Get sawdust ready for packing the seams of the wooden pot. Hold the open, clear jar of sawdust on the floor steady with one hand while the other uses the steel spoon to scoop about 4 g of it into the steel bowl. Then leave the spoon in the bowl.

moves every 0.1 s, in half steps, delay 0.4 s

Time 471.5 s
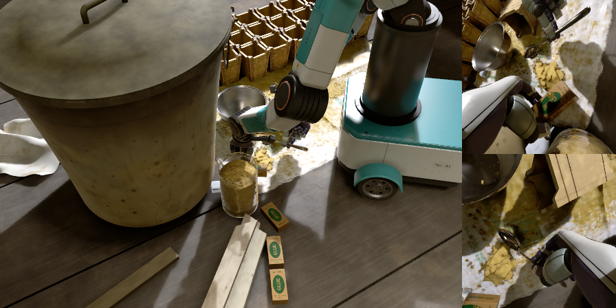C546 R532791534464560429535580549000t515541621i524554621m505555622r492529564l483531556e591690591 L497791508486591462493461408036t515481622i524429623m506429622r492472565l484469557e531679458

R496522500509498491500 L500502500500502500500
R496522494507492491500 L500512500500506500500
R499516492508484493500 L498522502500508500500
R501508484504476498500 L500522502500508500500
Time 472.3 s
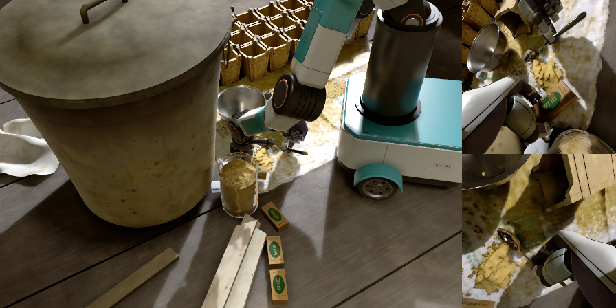C546 R532796533473567430535574558000t515541621i524554621m505555622r492529564l483531556e585691587 L497794508484591463489461409036t515481622i524429623m506429622r492472565l484469557e530680460

R502498474474482500500 L517500519510500499500
R500498478476486500500 L515500519510500499500
R501500482478490500500e472498504 L515500519510500497500
R499498484484492501500e476498502 L515500517508500497500
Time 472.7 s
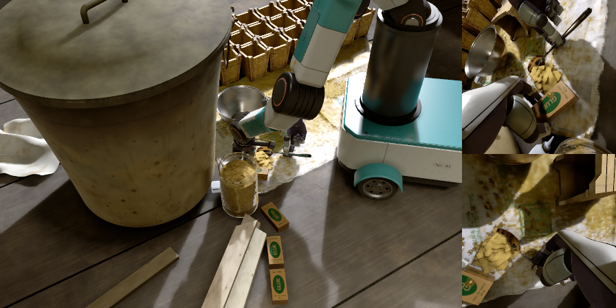C546 R533796527488561422523578558000t515541621i524553621m505555622r492529564l483531556e580691587 L498796511483593467486464408036t515481622i524429623m506429622r492472565l484469557e529680463

R499498492488496501500e490500501 L511498513506500500500
R504498496484500505500i498494498m500495498 L509496507504500500500
R508498503477504514500 L504492502502500500500
R512488503475506516500 L506480500
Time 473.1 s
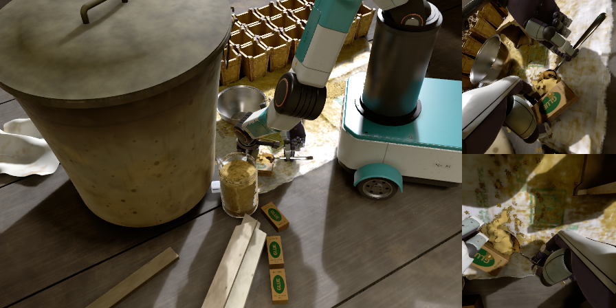C546 R533795522496546412517588545000t515541621i524553621m505555622r492529564l483531556e575691588 L502797515485595474485471405036t515481622i524429623m506429622r492472565l484469557e530681463

R514476503475506516500 L510470497
R516466499475504516500 L514458497
R518466499475504516500 L516454497
R516470497477504516500 L512458497
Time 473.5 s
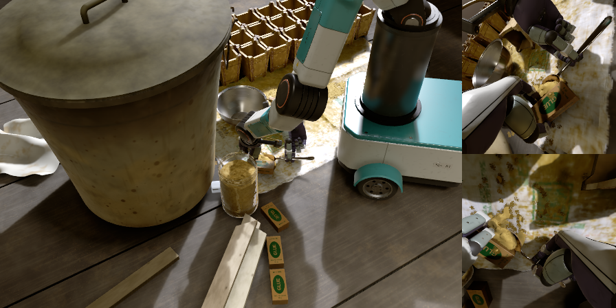C546 R534794521493533406512594532000t515541621i524554621m506555622r492529564l483531556e575691589 L503795517485596476485474405036t515481622i524429623m506429622r492472565l484469557e531681462

R512478499481502513500 L510468497
R506488500489500509500 L506482500
L502494500
R502498498498500500500
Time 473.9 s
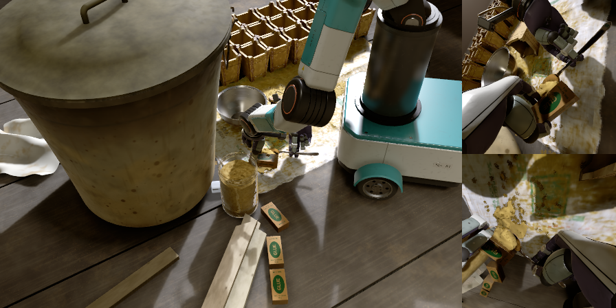C546 R538787521486514402502599514000t515541621i524554621m506555622r492529564l483531556e584691593 L506786516485596476485474405036t515481622i524429623m506429622r492472565l484469557e534678454

hold
hold
R500500500
hold
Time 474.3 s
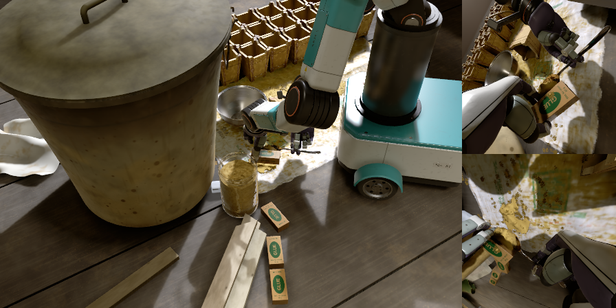C546 R539785520485507401497600507000t515541621i524554621m506555622r492529564l483531556e588690592 L507783516485596476485474405036t515481622i524429623m506429622r492472565l484469557e535677451

hold
L498500504
hold
hold
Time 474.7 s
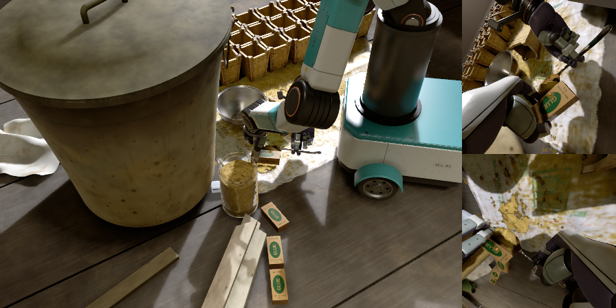C546 R539785520485506401497600507000t515541621i524554621m506555622r492529564l483531556e588690592 L507783516485596476485474405036t515481622i524429623m506429622r492472565l484469557e536677451

hold
hold
L500498498
hold
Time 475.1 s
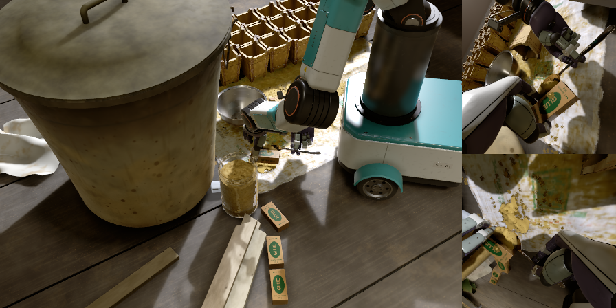C546 R539785520485506401497600507000t515541621i524554621m506555622r492529564l483531556e588690592 L507783516485596476485474405036t515481622i524429623m506429622r492472565l484469557e535677451

hold
hold
hold
hold
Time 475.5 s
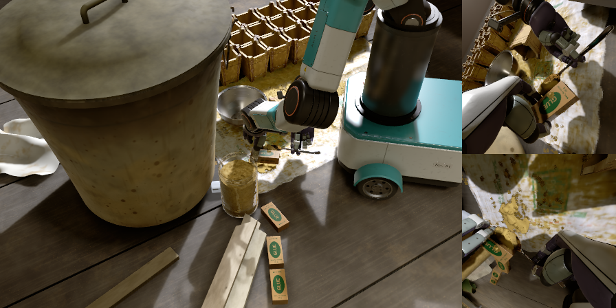C546 R539785520485506401497600507000t515541621i524554621m506555622r492529564l483531556e588690592 L507783516485596476485474405036t515481622i524429623m506429622r492472565l484469557e535677451

hold
R500498500 L500500500
hold
R498500500
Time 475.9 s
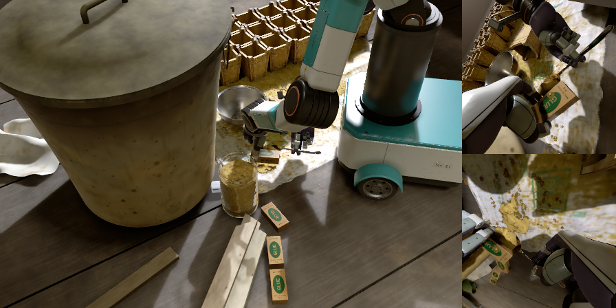C546 R539785520485506401497600507000t515541621i524554621m506555622r492529564l483531556e588690592 L507783516485596476485474405036t515481622i524429623m506429622r492472565l484469557e535677451

L500498500
hold
hold
hold
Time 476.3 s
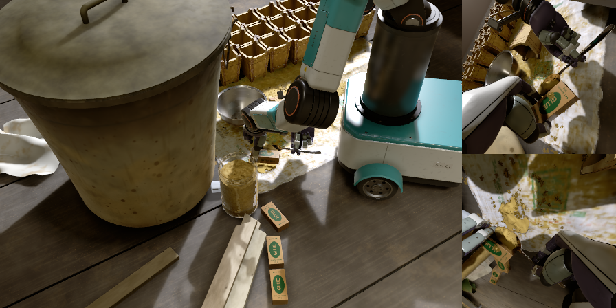C546 R539785520485506401497600507000t515541621i524554621m506555622r492529564l483531556e588690592 L507783516485596476485474405036t515481622i524429623m506429622r492472565l484469557e535677451

hold
R502502500488500507500 L502494498
R502502500477502514500 L502486496
R500496498473502514500 L502484496
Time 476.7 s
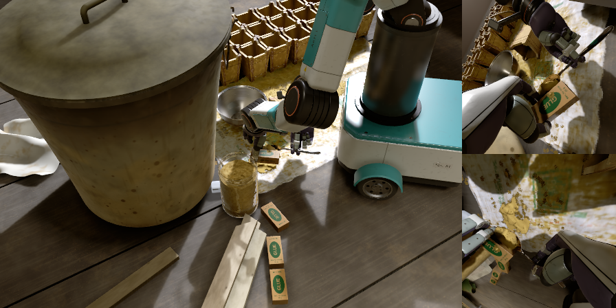C546 R538785520485506401497600507000t515541621i524554621m506555622r492529564l483531556e587691592 L507783516485596476485474405036t515481622i524429623m506429622r492472565l484469557e535677451

R500492500478502508500 L500488496
R501480510492504503500 L499498490494498500500
R504468522504504500500 L499508480490494501500
R504454526510504499500e579488573 L514514467490490501500
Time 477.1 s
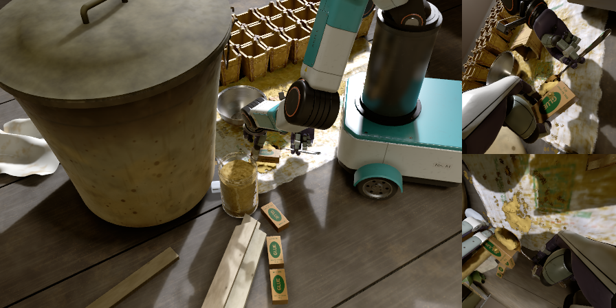C546 R539785520484494401491599496000t515541621i524554621m506555622r492529564l483531556e585691588 L507781516485596476485474405036t515481622i524429623m506429622r492472565l484469557e535676450

R500442522514506497500 L533518456494488502500
R492438505510508497500 L552514446502488502500
R480442479506506500500 L564506441510488499500
R473452460 L561500431514490499500
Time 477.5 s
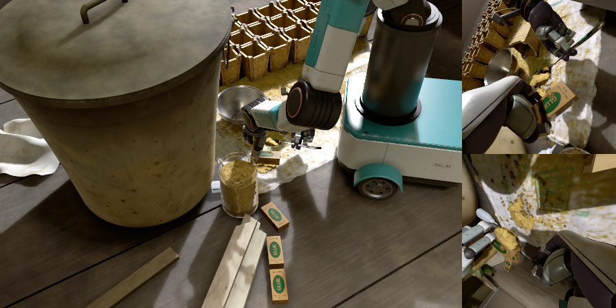C546 R539779523482490402489599492000t515541621i524554621m506555622r492529564l483531556e588690589 L507782512485595471488469406036t515481622i524429623m506429622r492472565l484469557e536676449

R469460454 L547496421512492501500
R469464452 L534496413510494501500
R468466450498500498500 L526494412510496499500
R468468448 L522494408510498499500
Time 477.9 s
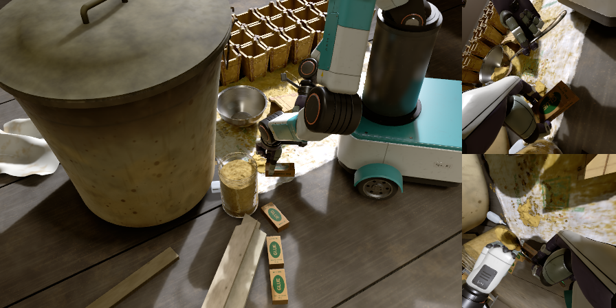C546 R536767522478498402490600500000t515541621i524554621m506555622r492529564l483531556e599687603 L520784500488595473497472404036t515481622i524429623m506429622r492472565l484469557e545674441

R468468450500500498500 L521492406510496499500
R470466448502500496500 L520492412508496499500
R472466444502500494500 L517494423506498500500
R474470440501500488500 L514496443506498500500
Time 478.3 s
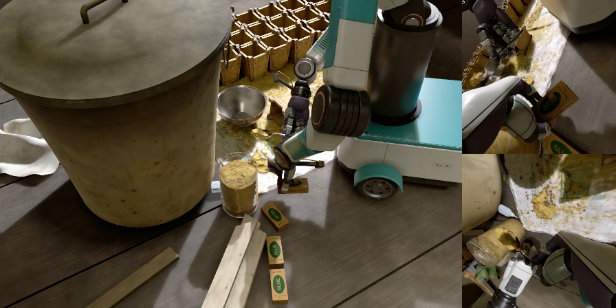C546 R529760511478497403491600499000t515541621i524554621m506555622r492529564l483531556e595689601 L527783481489597480501480402036t515481622i524429623m506429622r492472565l484469557e547664430

R477472435503498482500m500496499 L511496463
R479472433504498478500e470502444 L507498481
R481472431504498474500e458500449 L504498494500500500500
R485474431502498470500e445500458
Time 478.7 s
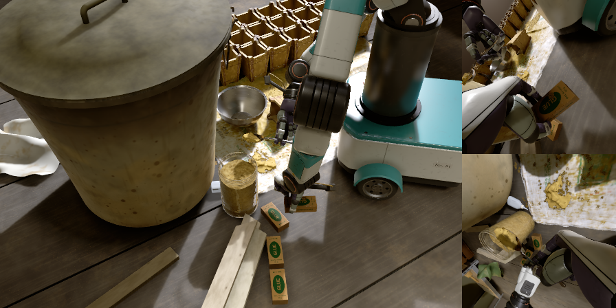C546 R523753499478499403495600500000t515541621i524554621m506555622r492529564l483531556e593690592 L531782463489598486503486401036t515481622i524429623m506429622r492472565l484469557e536654425

R483476433502498468500e430500469
R483482455498500466500e429498489
R482486479492504467500e436498509
R484490497488508467500e445496520
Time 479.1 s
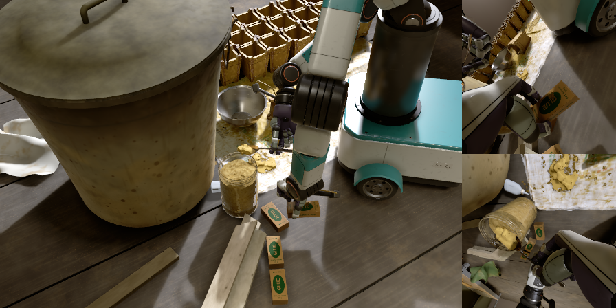C546 R519747484479505402514599502000t515541621i524554621m506555623r492529564l483531556e586690580 L532782460489599487504487401036t515481622i524429623m506429622r492472565l484469557e535652424

R484492503486510467500e451496522
R484492505484510467500e455494519
R484494505484510467500e457494517
R484492505486508469500e459494515
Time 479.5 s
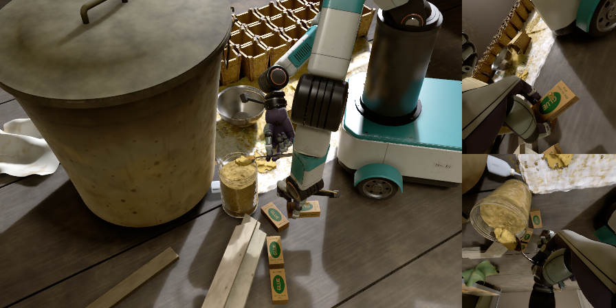C546 R515744476479507403538592498000t515541621i524554621m506555623r492529564l483531556e572690577 L532782460489599487504487401036t515481622i524429623m506429622r492472565l484469557e535652424

R484492505486508469500e463492511
R484492503486510467500e466492506
R484492503484510467500e468492502
R484492503484510467500e470492500
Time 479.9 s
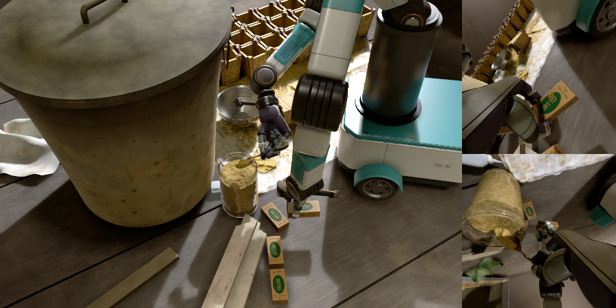C546 R511742477472502404560579484000t515541621i524554621m506555623r492529564l483531556e562689581 L532782460489599487504487401036t515481622i524429623m506429622r492472565l484469557e535652424

R484490503486510469500e474490498
R482490503486508469500e485494489
R482492503486508467500
R486492503486508469500
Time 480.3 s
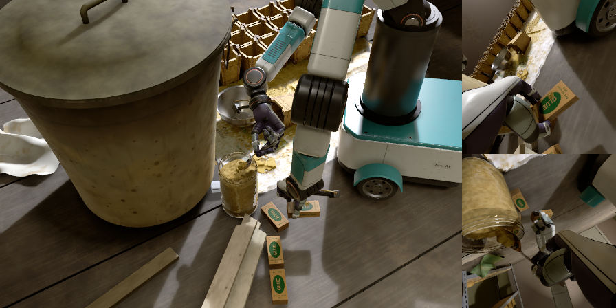C546 R507741478465499406576559471000t515541621i524554621m506555623r492529564l483531556e554687583 L532782460489599487504487401036t515481622i524429623m506429622r492472565l484469557e535653424

R488490501486508473500
R490494503490508479500t501510496m500495497
R494496500493506486500
R496498500
